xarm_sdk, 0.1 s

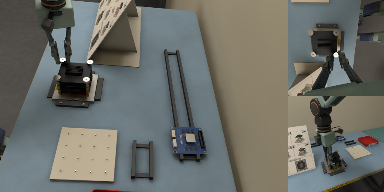R 377 182 99, 0 0 -100, -96 -27 0, 18. Base. Camera 585 -499 675, 6 68 -73, 100 1 9
arm.set_servo_cartesian([376.5, 182.3, 98.5, 179.9, -0.2, -74.3])
arm.set_gripper_position(110)
base.move(0.0, 0.0, 0.0)

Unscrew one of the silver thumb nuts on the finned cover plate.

arm.set_servo_cartesian([376.5, 182.2, 99.4, 179.9, -0.2, -47.3])
arm.set_gripper_position(75)
base.move(0.0, 0.1, 0.0)
